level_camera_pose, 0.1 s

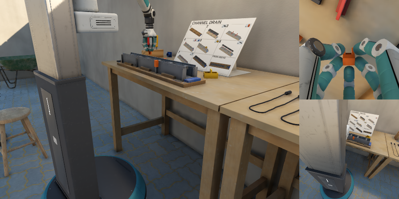R 0 148 1569, 0 100 0, -15 0 99, 24, tips 0 -24 147, 23 -8 147, 10 13 151, -12 16 147, -16 -6 151. Base. Camera 1100, 0 34 94, 100 1 0
R500537642500600500485500599024t500500500i500500500m500500500r500500500l500500500 B500500500

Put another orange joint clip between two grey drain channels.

R500528631500600500492500600009m494495497r500499500l507504497
